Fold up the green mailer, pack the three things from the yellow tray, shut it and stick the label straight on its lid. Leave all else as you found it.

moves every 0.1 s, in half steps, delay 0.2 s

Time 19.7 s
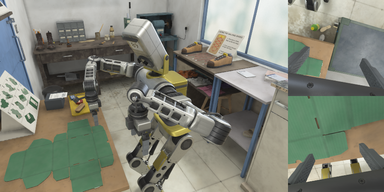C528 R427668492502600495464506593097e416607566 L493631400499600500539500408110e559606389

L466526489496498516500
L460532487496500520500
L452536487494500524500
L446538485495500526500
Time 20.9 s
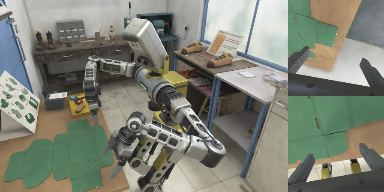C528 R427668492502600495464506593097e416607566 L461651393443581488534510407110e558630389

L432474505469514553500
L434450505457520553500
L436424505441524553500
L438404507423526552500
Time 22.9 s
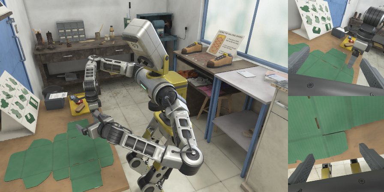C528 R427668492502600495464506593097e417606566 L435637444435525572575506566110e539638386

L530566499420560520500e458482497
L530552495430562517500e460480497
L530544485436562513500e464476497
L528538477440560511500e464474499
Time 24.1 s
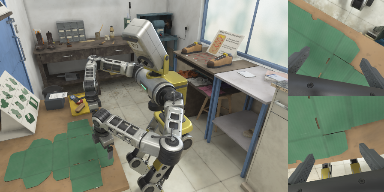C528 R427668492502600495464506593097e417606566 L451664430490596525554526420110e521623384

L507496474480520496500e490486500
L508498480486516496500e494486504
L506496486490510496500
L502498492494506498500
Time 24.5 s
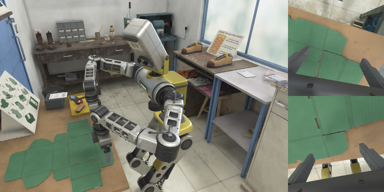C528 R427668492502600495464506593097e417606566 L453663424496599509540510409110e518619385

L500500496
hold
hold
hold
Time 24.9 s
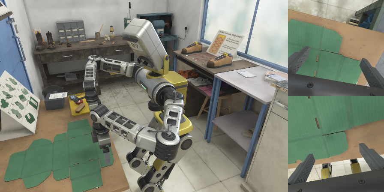C528 R427668492502600495464506593097e417606566 L453663422498600506536506407110e518618385

R500506498 L500506504
R500512498 L498516508500500500494
R502520496 L494528514
R504526494 L492538518500500500491
R504534492 L494546520
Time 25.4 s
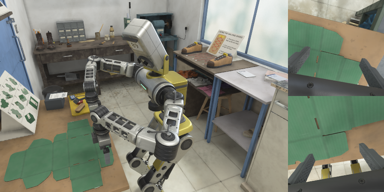C528 R427670491502600495464506593097e416606566 L453665423498600506536506407104e517619385

R504538492 L494548522500500500497
R504538492 L492548520
R504534494 L494546516
R502526496 L496538510
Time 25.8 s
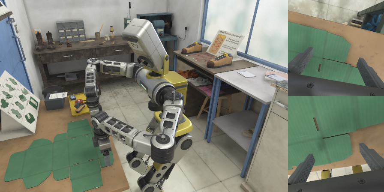C528 R427677490502600495464506593097e416610563 L452675428498600506536506407096e514622386

R502518498 L498526506
hold
R500504500 L500506502
hold
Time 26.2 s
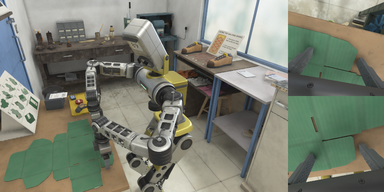C528 R428682489502600495464506593097e415613562 L451682430498600505536506407096e512625386

hold
R502502492 L496502508
R504500486 L494500514502498500500
R506500482 L494500516
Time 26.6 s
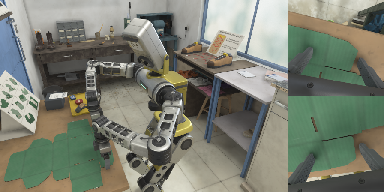C528 R428682489502600496464505593098e415613561 L451682430498600505536505407097e511626387

R506500486 L494500514
L496500510
R502498492496500498497
R504496492 L496496508504502502500
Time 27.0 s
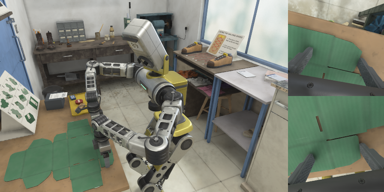C528 R429682487502600496464504593099e415613559 L450682432498600504537505407098e510626387

R504492492494500498500 L496492508506502502500
R504486492492500498500 L496486510508500504500
R504482490490500496500 L496482510508500504500
R504480490490498496500 L496480510508500504500
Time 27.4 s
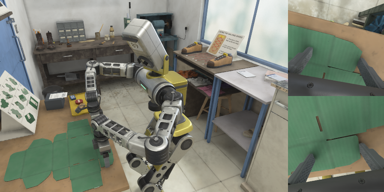C528 R429681487502600495464505593097e415613559 L450681432498600505537505407098e510626387

R506478488490498496500 L496480512510500504500
R506478488490500496500 L496480512510502504500
R506480486490500496500 L496480514510502504500
R506482486490500496500 L494484514510500504500
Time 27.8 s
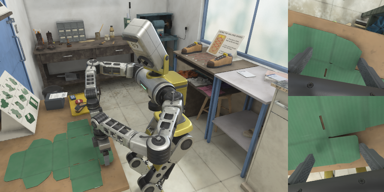C528 R429677486504600491464510593097e415612562 L450677432497600509537510408098e511625387

R506486486490500496500 L494488514510500504500
R506490488 L496492512
L496494512
R504498490494498498500 L496498510506502502500
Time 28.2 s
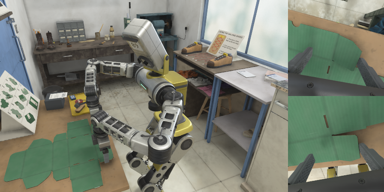C528 R429674485505599487465513593097e416611563 L449674433495599512537513408098e512624386

hold
hold
R504502492
R502500496494500498500 L498502502506500504500
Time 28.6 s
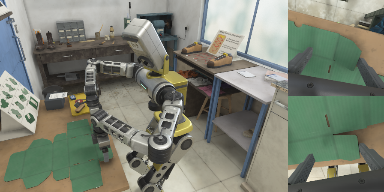C528 R429673485505599487464514592097e416611563 L449673433495599513537514408098e512624387

R500500502 L500500498
R498500508492500496500 L504498492508500504500
R496500514490500498500 L506498488508500504500
R496500518486502502500 L512500484508498512500
R500504520478504508500e509502558 L516504486510496520500
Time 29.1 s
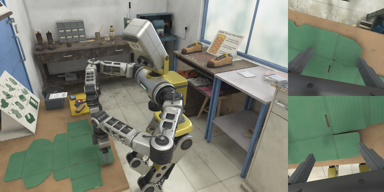C528 R429673486506599484464517592095e416611566 L450673433494599516536517408096e514624386

R504510518470506511500 L516510490513494528500
R506512516466506513500 L514512496517494532500
R508510510466508511500 L512510500519492532500
R510502504468508507500 L510504502519492528500
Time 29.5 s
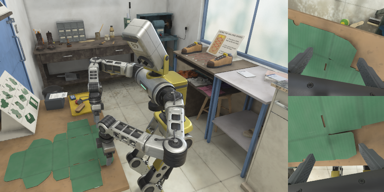C528 R429674490500594466466532588095e418614581 L453674430477594524535531412096e532625383

R510498496478504502500 L504498508514496518500
R508496488486502498495 L496496514512498508494
R506496482488500494500 L492496518514500506500
R506498482484500492477 L494498518516500506476
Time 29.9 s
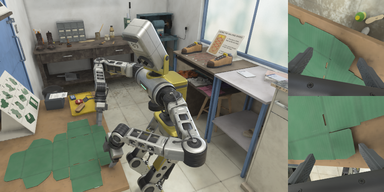C528 R431675491494586450468546583095e421618589 L454675431461586533533546417096e542625384

R506498486480500492500 L496498514520500508500
R502502494478500492474 L496502508522500508474
R500506498480500492500 L498506502520500508500
R502510500482500492478 L500510500518500508478
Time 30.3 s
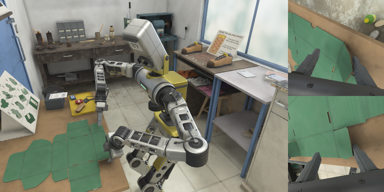C528 R432674488497580440470556577068e422621591 L453674434458580542531556423068e544625384

R500514500484500494500 L500514498516500506500
R500518500486500494492 L500516500514500506492
R498516502 L500516498
R498512502 L502514498
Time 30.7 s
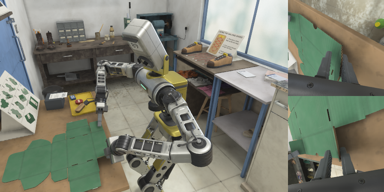C528 R432676487501571430474568568020e425625597 L453676434454571552527568432020e547625385

R500506500
hold
hold
R500500500500500500494 L500500500500500500487
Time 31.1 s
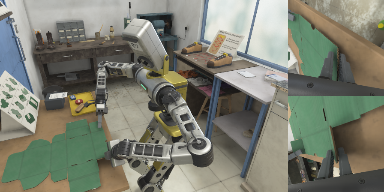C528 R432679488502569427475571566012e426627598 L453679433452569555526571434012e548626385

R500500500500500500494
R500502500500500500495
hold
hold
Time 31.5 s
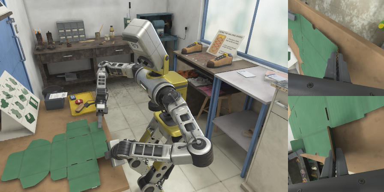C528 R432679487502568427475571566004e426627598 L453679434452569555526571434002e547626385

hold
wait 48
R496496502504502492500 L496496496504502490500
R494490502508504480500 L492490494510502480500
R492486502511504464500 L492482494517500466500e454504495
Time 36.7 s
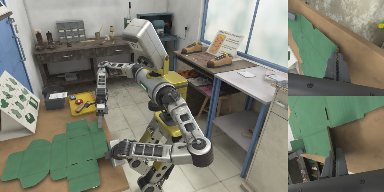C528 R432679487502568427475571566003e426627598 L453679434452568555526571435002e548626385

R490480502513504452500 L492476494523498454500e444498493
R486478502517506444500 L490474492527494445500e436502495
R486476500517508440500 L490474492529492439500
R486478500515514438500 L492478492531484441500
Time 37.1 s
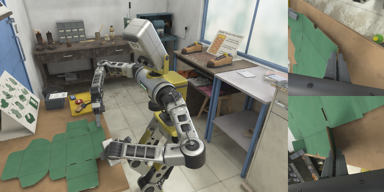C528 R431675487517570431494571570003e425625596 L451675433467570563542571443002e539627384

R486482502511520440500 L492480492533476445500
R488488504509530442500e504510506 L494488492531464449500
R490492504509538446500e508502516 L494492490527454453500
R492496506511544450500 L498496490521450454500
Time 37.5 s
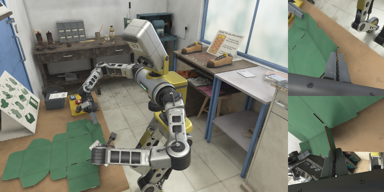C528 R428671487541563434530559575004e423627593 L449670433488562578572560464002e528629384

R494498508513548452490 L498500490519448454500
R496498508513550454500 L500502492517446454500
R498500508515550456500 L502504494515444456500
R496502508521548456500 L504502496511448454500
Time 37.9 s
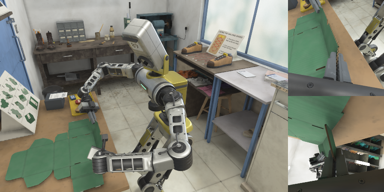C528 R427669487541551424569537562003e425628596 L448669432480550584593537501003e531629384

R496502506525544453500 L504502496511452452500
R494504504529536451500 L502504496511460446500
R494506504533526447500e486470480 L500506496513470440500
R492508502535520443500 L498506494513476436500
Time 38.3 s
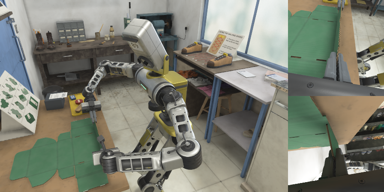C528 R426669488530548418593503536002e427626601 L449669432465548581593504538002e538627384

R492510502537518443500 L498510496513480434500
R492512502539516445500 L500512496511480434500e460488499
R492514502541514445500 L498514494509482434500
R492516500543514447500 L496514494507484434500
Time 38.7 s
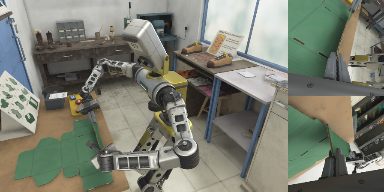C528 R425670487537552423590460517002e424622596 L448670432472552581576460552002e534627384

R490518500545514449500 L494516494505484432500
R490518498547516453500 L494518494501484432500
R488520498549516455500 L492518494499482434500
R488522496551518461500e483478438 L490518496495482436500
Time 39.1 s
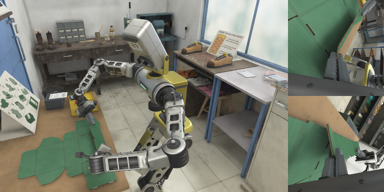C528 R424672487551555434568427491002e420619587 L447672431487555582541427555002e524626384

R488528496553518467500e485476436 L490522498491484438500
R490530496545514473500e489482444 L490524498491488448500
R494528498534510479500 L494522500491492462500
R494526498524506488500 L494520500495494474500
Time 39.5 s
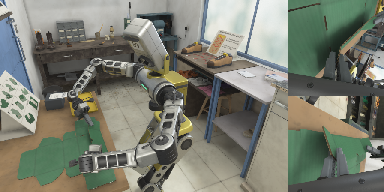C528 R422674486559560446544420460006e417615576 L445674431501561579501421561006e514624386

L496520500
L496520500
hold
R494526498
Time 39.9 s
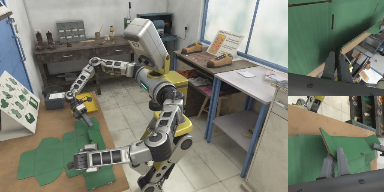C528 R422674485561562452537423448008e416612572 L445675431507564577488424564008e510622387

hold
hold
hold
R494524500498502500500 L496518498504500502500
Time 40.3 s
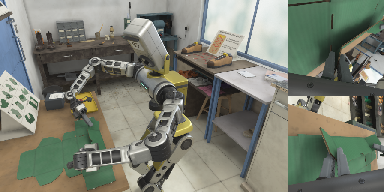C528 R422674485562562452537423448008e416613571 L445674431508563577488424564008e510623387

R494520500486498506500 L498516498508504514500
R496516502470492513500 L500510498515508530500
R500510506456488521500 L504504498517512546500
R504504508451484529500 L510498500515518558500
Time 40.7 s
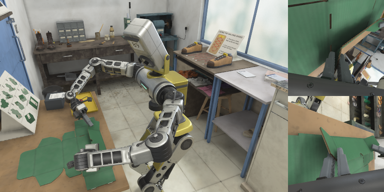C528 R422674486561561450541421453007e416613573 L445674431506562578494422563008e511623387

R510496512449482535500 L516492502513520562500
R512490514449482541500 L516486502509520566500
R512488514449482545500 L516484500505518568500
R512488512451482547500 L516484500501518568500
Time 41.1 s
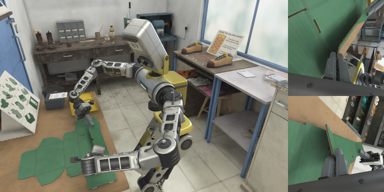C528 R423673486557554439562422489003e419620583 L447674431496555583534422553003e519627385

R512488512453482547500 L518486502499518568500
R514488512453480549500e523516542 L520486504497520570500e550496497
R516490514455478551500 L520488504495522570500
R518492514459480551500 L522490504493520566500
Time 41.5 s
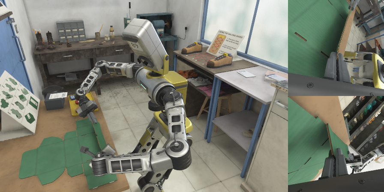C528 R427670488549548428585454527002e424625595 L451670433482549585578454543002e532628384

R518494514463482549500 L522494504493516560500
R514496512471488539500 L518496502493512548500
R508498510479494526514 L512496500495506534514
L508498498498502518500
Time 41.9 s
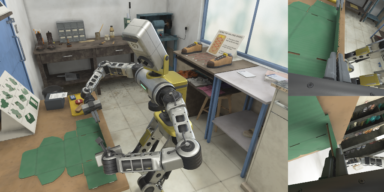C528 R431669490544545423589492546002e427627600 L455669435475545585594491533002e539627384

R500498502494498504500
L500500502502502502500
R500500502500500500505 L500498498502502500505
R492492516 L506492484
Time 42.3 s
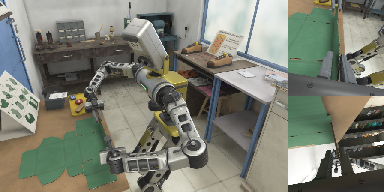C528 R432668491541543420587507548016e429628603 L457668435470544585595507530016e543627384

R483482534500500500512 L511484464500500500512
R469470555500502498500 L517470440498498500500
R459464565504506496509 L518462426498492496509
R451470543518522492500 L497470436494478482500
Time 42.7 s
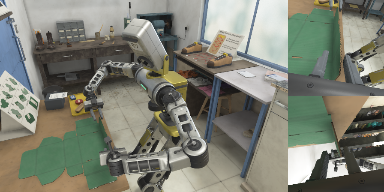C528 R431666495541543420587507548033e431628606 L458667431471543585595506529033e544626384

R448484509530538487508 L471486457489462468508
R448494485538548483500e484462488 L451494471487450460500
R448498477542554481509e475454472 L448498477485446456509e496494498
R448498477544556479500e469450461 L448498479485444456500e472492495
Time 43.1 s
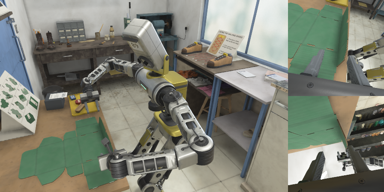C528 R421661503531551420594497534050e436623611 L457661418464551578590497544050e548623385

R448498477544556479508e465446451 L448498479485444454508e456486491
R449502475544556479500 L448502481485444454500
R453506471542556479509 L448508487483444454509
R459516465542556481500 L446516495483444456500
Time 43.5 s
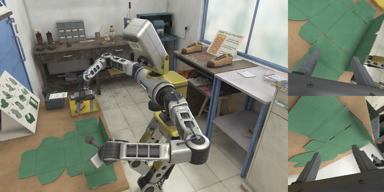C528 R410660498510572431597479492067e429613603 L446660413457571555561478576067e542621384

R463522459544556481508 L444522503485444456508
R467524455544558481500 L444526505485444456500
R469524455542556481508 L444524507485444456508
R469524459542554481500 L446522509483446456500
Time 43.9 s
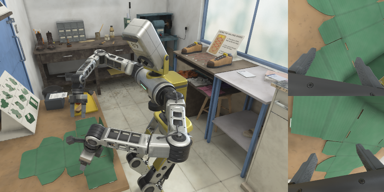C528 R401663491498589455581475447084e421601584 L434663412466589530518475595084e524618384

R471522461540550481504e497496368 L452520509485450460504
R481516466530540485500e504504396 L464516509489460470500
R490510478520526492500e507506430 L478510504492472480500
R494504490510512498500 L488504504496486490500
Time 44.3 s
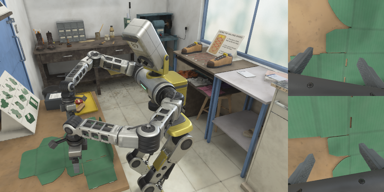C528 R394668482500599486550488414096e418598556 L423668414489599510474487596096e499615392

R496502496502504500500
R498500500 L500500500500500500500
hold
R500500500 L500502500
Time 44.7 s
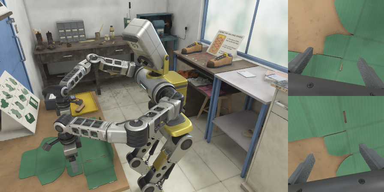C528 R393669479503600495539494408096e419599546 L420669414498600506460494592096e492614396

R502506498 L500508500
R502514496 L498516502
R504528492 L496526504
R504536488 L496536508
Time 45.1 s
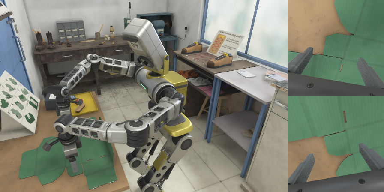C528 R393670479502600494539494408096e419599546 L420670414498600506460494592096e492614396

R504540488 L496542508
R504542488 L496542508
R502534492 L498534506
R502524494 L498524506
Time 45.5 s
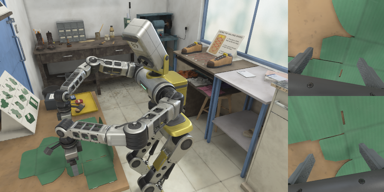C528 R393677477502600494539494408096e419602544 L419677416498600506460494592096e491617397

R504510490 L496510508
R506502488 L494502512
R508500486 L494500516
R506500486 L494500516
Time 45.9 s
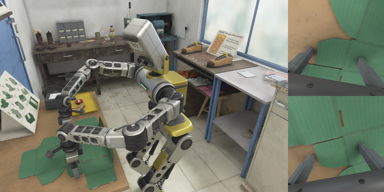C528 R394682475502600494539494408096e419605542 L419682417498600505460494592097e489620397

R504500490 L496500510
L496500508
R504496492 L496496508
R504492492496500498500 L496492508504500502500
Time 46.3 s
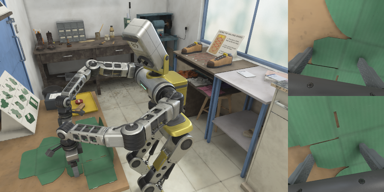C528 R395682473502600495539495408098e419606540 L418682419498600504460495592098e488620398

R504486492492500496500 L496486508508500504500
R506482492 L496482510508502504500
R506480492492498496500 L496480510508502504500
R506480490490498496500 L496480512508500504500
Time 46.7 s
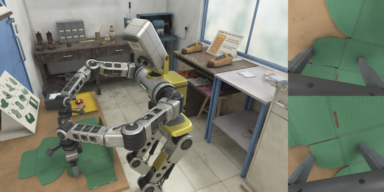C528 R394681473503600494539494408098e419605540 L418681419498600506460494591098e489619398

R506480488490500496500 L496480512510500504500
R506480488490500496500 L494480512510502504500
R506482488 L494482512510502504500
R506486488492498496500 L494486512508500504500
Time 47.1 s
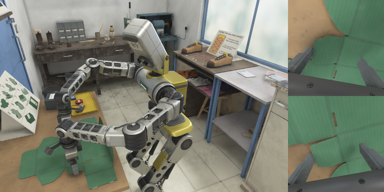C528 R395677473504599490539489408098e419604543 L418677419496599510460490591098e490618397

R506490488 L496490512
R506494490494500498500 L496494512
hold
hold
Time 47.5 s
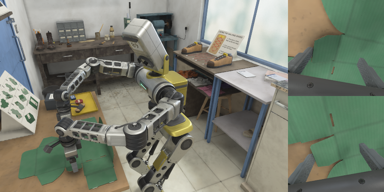C528 R395674472506599487539486409098e419603544 L417674420495599513460486591098e490618397

L496500508506502502500
R504502494
R502500498 L498500504
R500500504494500496500 L502500498506500502500
